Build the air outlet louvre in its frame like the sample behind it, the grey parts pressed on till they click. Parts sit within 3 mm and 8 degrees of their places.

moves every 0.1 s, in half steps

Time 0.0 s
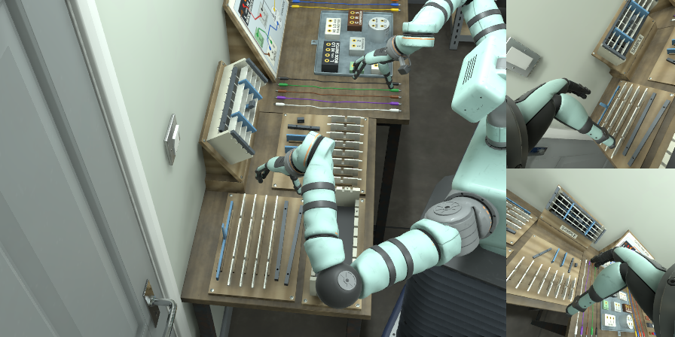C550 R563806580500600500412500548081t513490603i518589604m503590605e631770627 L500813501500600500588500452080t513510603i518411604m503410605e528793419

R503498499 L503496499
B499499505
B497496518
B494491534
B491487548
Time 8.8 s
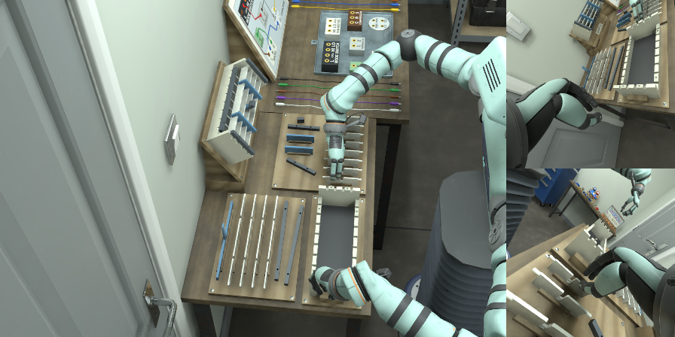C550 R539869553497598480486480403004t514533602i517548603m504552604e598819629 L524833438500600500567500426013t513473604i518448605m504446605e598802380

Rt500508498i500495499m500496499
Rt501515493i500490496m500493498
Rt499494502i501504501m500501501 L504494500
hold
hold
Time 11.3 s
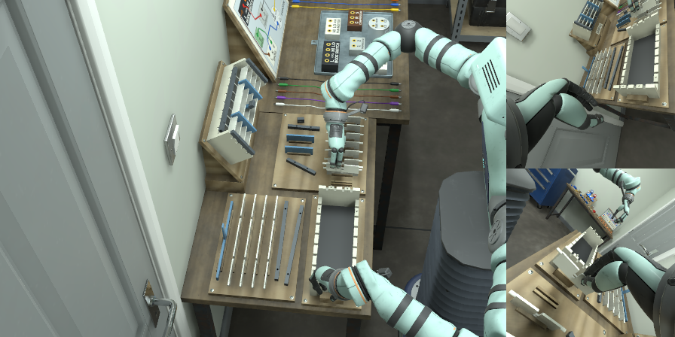C550 R538852548496598478486478403000t513536604i517544605m503544606e596811630 L524833438500600500567500426017t513476605i518446605m504445605e598801380

R488458410489500503500
R487484399489500503500
R487494394488500505500
R487498394486500506500
R488498392486502506500
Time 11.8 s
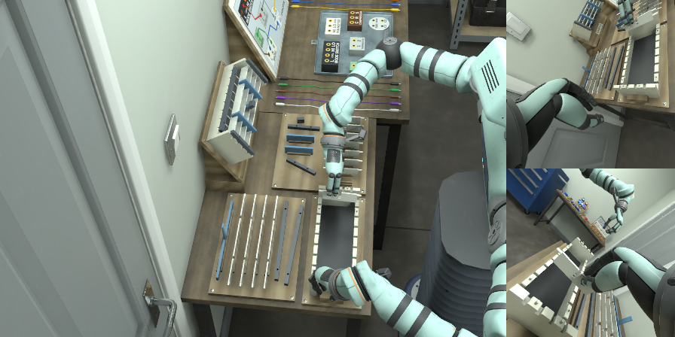C550 R534849519493594468487467406000t513536604i517544605m503544606e582814616 L524833437500600500567500426017t513476605i518446605m504445605e598801380

R487498394488502505500e454514429
R488498392488500505500e456514423
R488498392487500507500e463520420
R485500393487502507500e469522416 L504498502
R485500393486502506500t505538474i498474483e473522412
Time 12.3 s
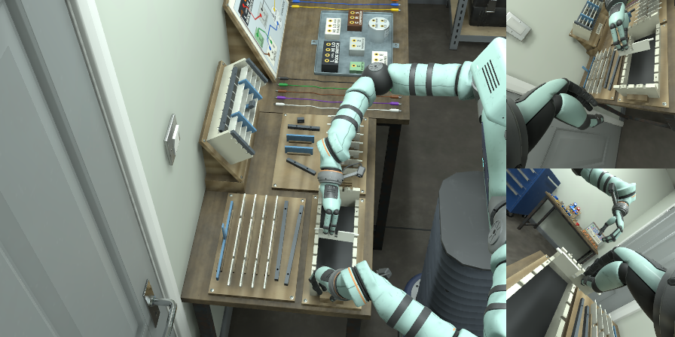C550 R529849489489590458489457411000t513536604i517544605m503544606e570818595 L524833437500600500567500426017t513476605i518446605m504445605e598801380

R489512400487502504500e482530412
R491534410488502505500
R493550435
R496554469496502503500
R499540493
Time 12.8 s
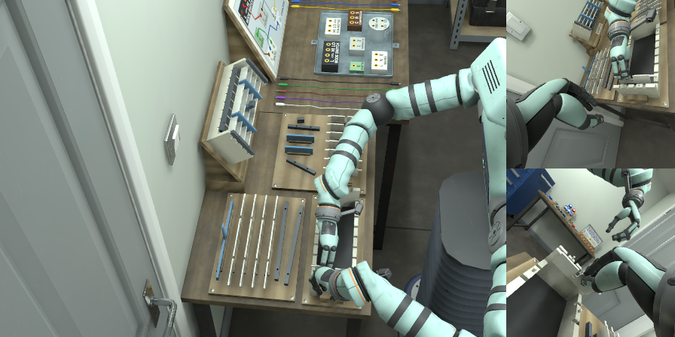C550 R526861470487587452489451414000t513535604i518544605m503544606e569828576 L524833437500600500567500426017t513476605i518446605m504445605e598801380

R504516502
R503502504499500502500
hold
hold
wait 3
R503494504
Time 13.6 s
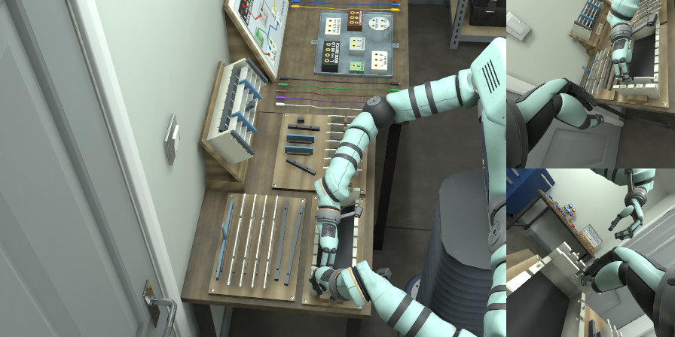C550 R526862471486586452490450414000t513535604i518544605m503544606e570831575 L524833438500600500567500426017t513476605i518446605m504445605e598801380

hold
R504496502
hold
hold
R504500500501496503500
R505502498502492505500
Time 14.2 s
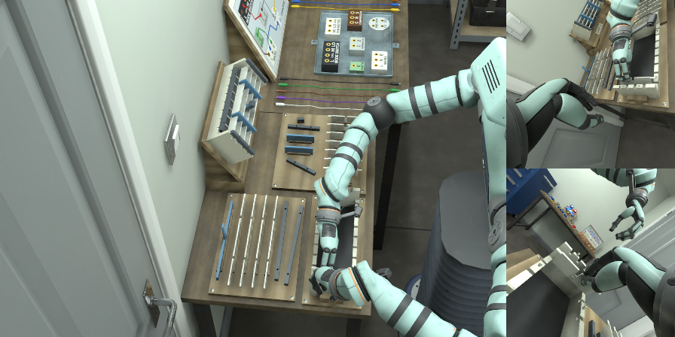C550 R526862471486587452492451413000t513535604i518544605m503544606e570831575 L524833438500600500567500426017t513476605i518446605m504445605e598801380

R504504500
R504506502
R506504501
R506502501
R504506502500498496500
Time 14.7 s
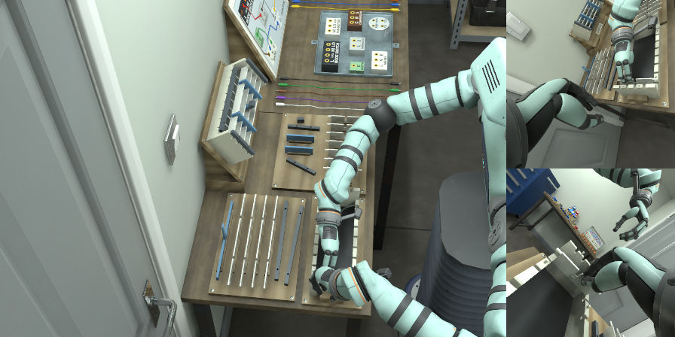C550 R527865470486587452494451413000t513535604i518544605m503544606e571833574 L524833438500600500567500426017t513476605i518446605m504445605e598801380

R501510503498496490500
R499520502497496492500
R502528501498498495500
R504524502t504537474m502483489
R504516502
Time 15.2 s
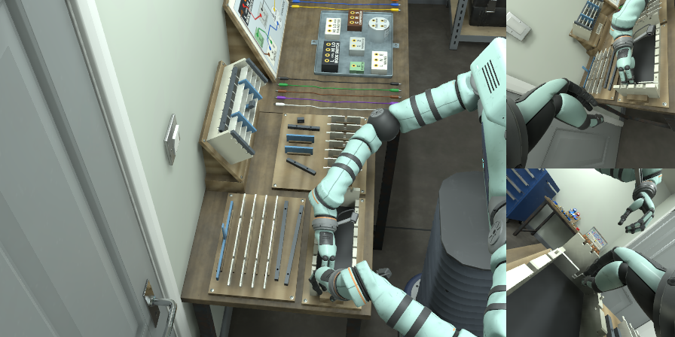C550 R527871470492587450493450414000t512535604i518544605m503544606e573839571 L524833438500600500567500426017t513476605i518446605m504445605e598801380

R504506502
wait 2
Rt503530483i498479488m501487492
Rt500511496i499493497m500495498
Rt500499500i500501500m500501500
Rt500499500i500501500m500501500
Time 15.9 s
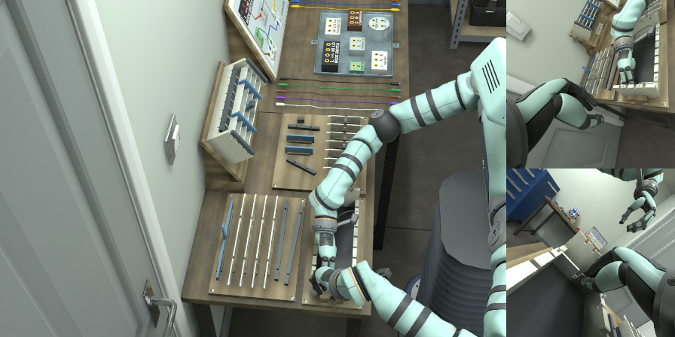C550 R527872471492587451493450414000t512534604i517546605m503545606e573839571 L524833438500600500567500426017t513476605i518446605m504445605e598801380

Rt500498500i500502500m500502500
Rm500502499
Rt500495499i500505499m500506499
Rt500493500i500507500m500507500
R502496501i500506500m500505500
Rt500496501i500502501
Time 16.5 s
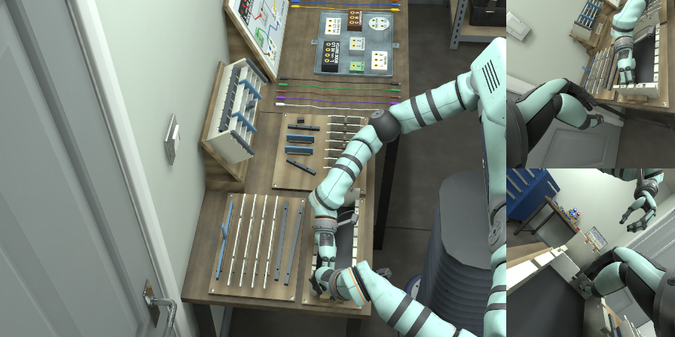C550 R527872470492587451493450414013t512527604i517553605m503552606e573839570 L524833438500600500567500426017t513476605i518446605m504445605e598801380

hold
R504488502
R504476502
R502462501
R503446504e481464510
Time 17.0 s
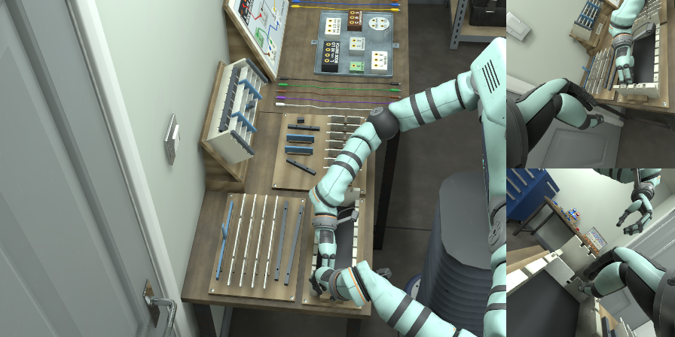C550 R527868470492587451493450414014t512525605i517552606m503552605e572837572 L524833438500600500567500426017t513476605i518446605m504445605e598801380

R506428519503500499500
R508420540505500498500
R513440570505500498500
R517470594508500497500
R516488603511500497500
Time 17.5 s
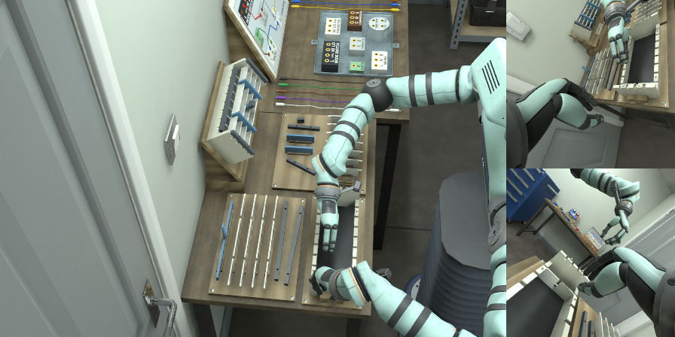C550 R529852485493589455491455411014t512525605i517552606m503553605e570824588 L524833437500600500567500426017t513476605i518446605m504445605e598801380

R517496606511500497500e523480582
R517498606511500497500
R517498606511500497500
R517498606511500497500
R516498605512500499500
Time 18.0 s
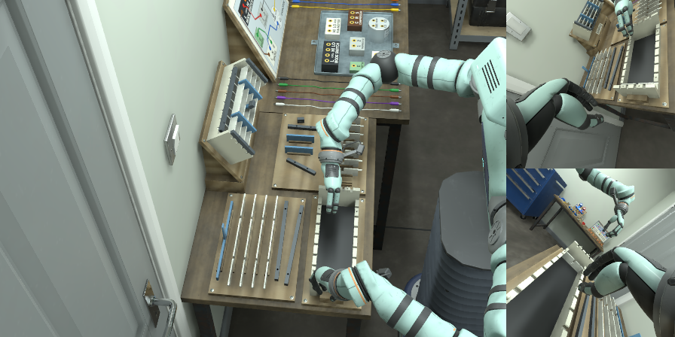C550 R533852514494593464489464407014t512525605i517552606m503553605e579819610 L524833438500600501567500426017t513476605i518446605m504445605e599801380

R517498606513500497500
R517498606511500497500e546478560
R517498606511500497500e548476554
R516500605511502497500e551480549
R516502605511502497500e551482545
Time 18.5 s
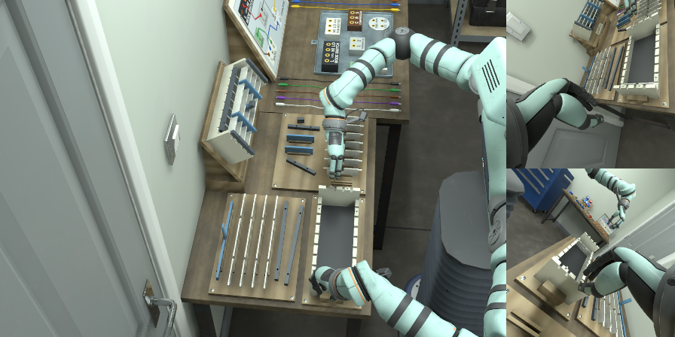C550 R538852543496596474487474404014t512525605i517552606m503553605e593813627 L524833438500600500567500426017t513476605i518446605m504445605e599801380

R516512603511500497500e548486538
R511540582510500498500
R508566558507500499500
R507568531
R503554511
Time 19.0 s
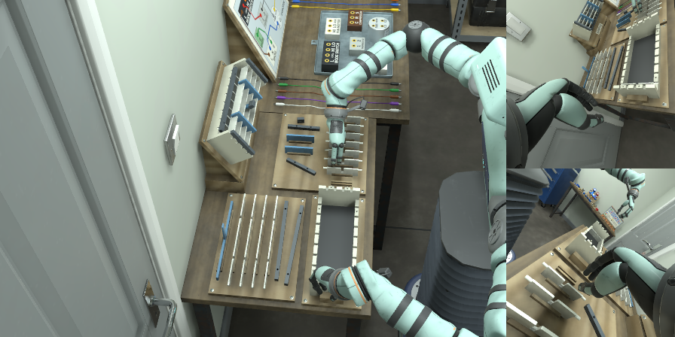C550 R540864562497598480486480403014t512525605i517552606m503553605e602816633 L524833438500600500567500426017t513476605i518446605m504445605e598801380

R502528501
R503508499
hold
hold
hold
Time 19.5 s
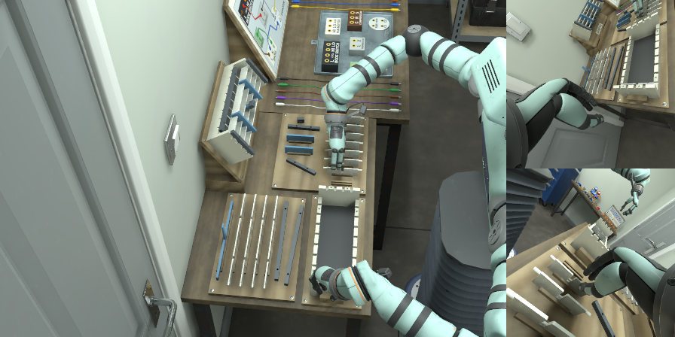C550 R541868562497598481486481403014t512525605i517552606m503553605e603818633 L524833438500600500567500426017t513476605i518446605m504445605e598801380

hold
R500496500
hold
R501498498
hold
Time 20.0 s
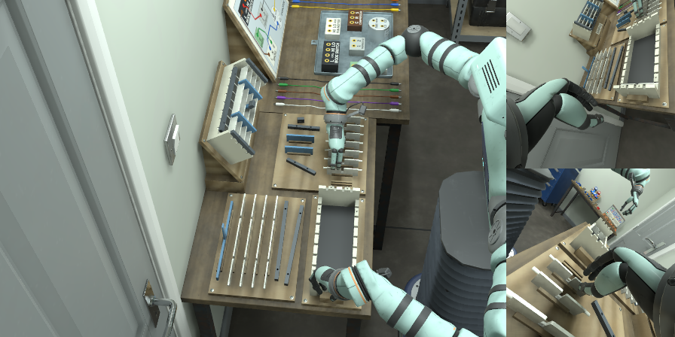C550 R540868562497598481486481403014t512525605i517552606m503553605e602818633 L524833438500600500567500426017t513476605i518446605m504445605e598801380

hold
hold
hold
hold
hold
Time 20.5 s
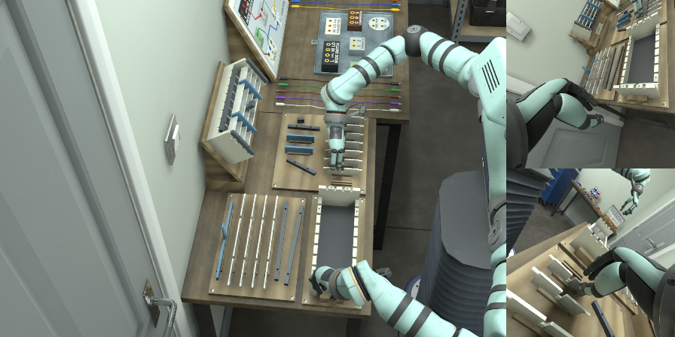C550 R540868562497598481486481403014t512525605i517552606m503553605e602818633 L524833438500600500567500426017t513476605i518446605m504445605e598801380

hold
hold
hold
hold
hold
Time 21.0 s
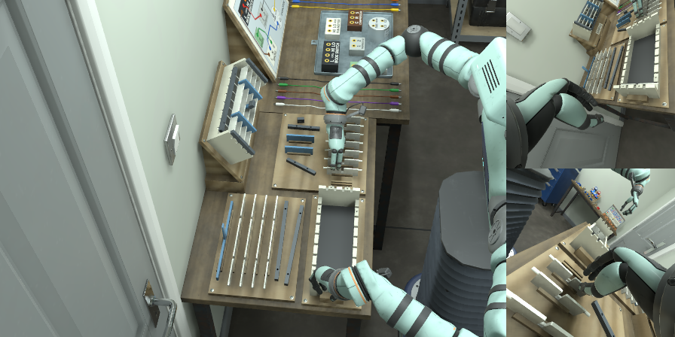C550 R540868562497598481486481403014t512525605i517552606m503553605e602818633 L524833438500600500567500426017t513476605i518446605m504445605e598801380

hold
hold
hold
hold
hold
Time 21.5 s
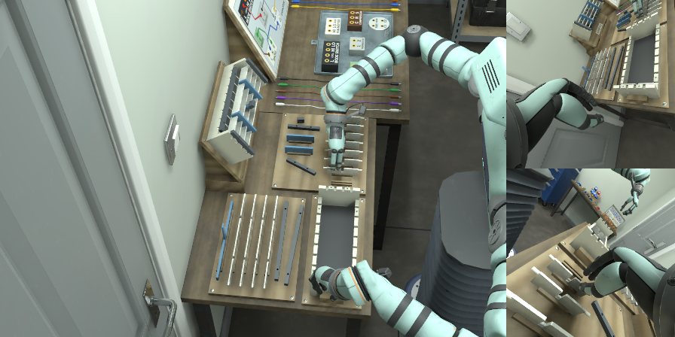C550 R540868562497598481486481403014t512525605i517552606m503553605e602818633 L524833438500600500567500426017t513476605i518446605m504445605e598801380

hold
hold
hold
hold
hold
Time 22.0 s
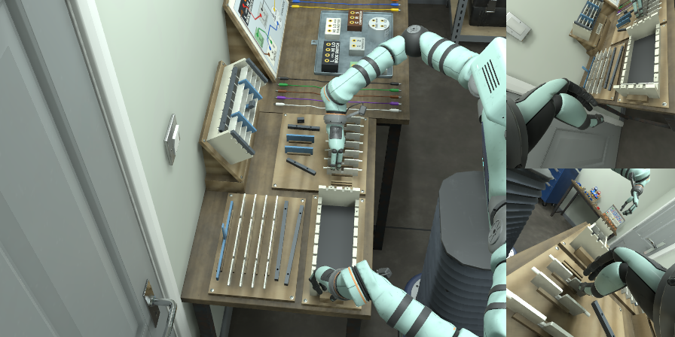C550 R540868562497598481486481403014t512525605i517552606m503553605e602818633 L524833438500600500567500426017t513476605i518446605m504445605e598801380

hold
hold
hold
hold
R504506502t501506500i500494500m500495500
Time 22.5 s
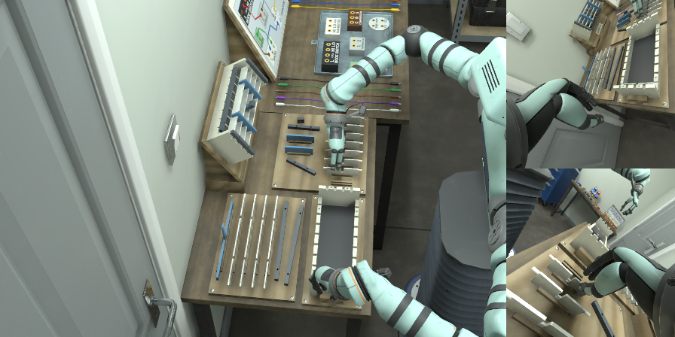C550 R540868562497598481486481403014t512525605i517552606m503553605e602818633 L524833438500600500567500426017t513476605i518446605m504445605e598801380

R504516502
R504518502t501506500i500493500m500495500
R504514502t500506500i500493500m500495500
R502506501t500505500m500495500
Rm500494500
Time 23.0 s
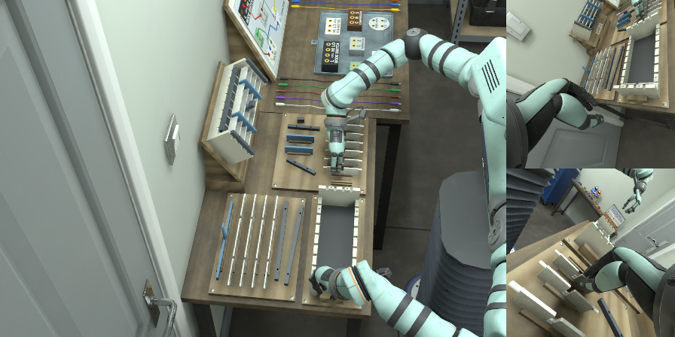C550 R541873562497598481486480403000t513532605i518545606m503546606e603820632 L524833438500600500567500426017t513476605i518446605m504445605e598801380

Rt502516493i499487494m501495497
Rt504532481i498478488m501491494
Rt507542469i497471481m501488491
hold
Rt507540471i496469480m501486492
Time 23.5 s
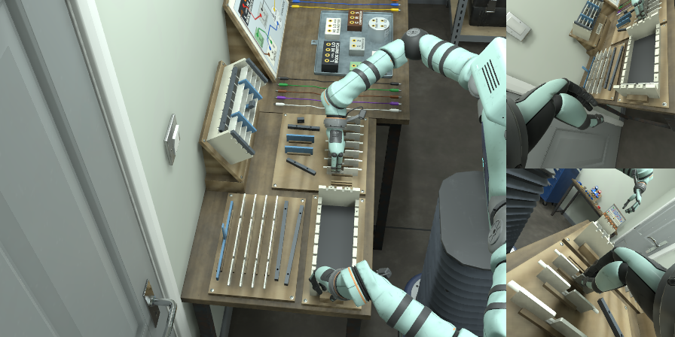C550 R540873562497598481486481403000t513535604i518543606m504544605e602820632 L524833438500600500567500426017t513476605i518446605m504445605e598801380

R502492501t507539472
R502474501m500485491
R503450499
R503422499
R502404496e496444507
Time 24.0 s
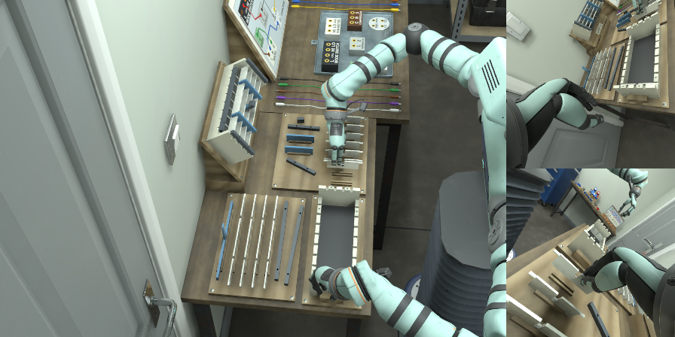C550 R540863562497598481486481403000t513535604i518543606m504544605e603815633 L524833438500600500567500426017t513476605i518446605m504445605e598801380

R500406478509500500500e477442493
R496420455519500498500e457448475
R490448436527498500500
R489476425531498500500
R491492421534498500500
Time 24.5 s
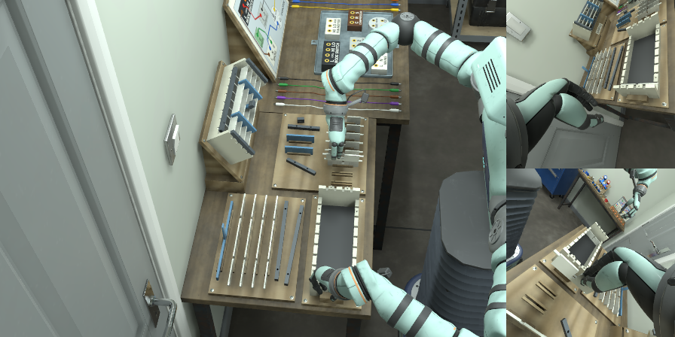C550 R538846549498600500487500401000t513535604i518543606m505544605e590801625 L524833438500600500567500426017t513476605i518446605m504445605e598801380

R490498423534498500500
R490502423533500501500
R493512427530500502500
R494542438526498502500
R496568455520498501500
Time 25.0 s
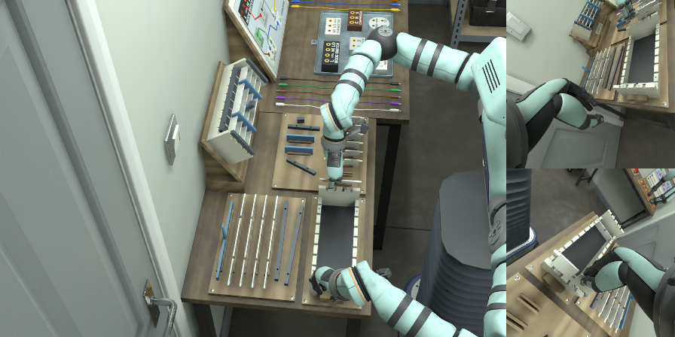C550 R535848531498596528488528405000t513535604i518543606m505544605e572795602 L524833437500600500567500426017t513476605i518446605m504445605e599801380

R498568478511500501500
R502552496
R505528503
hold
hold
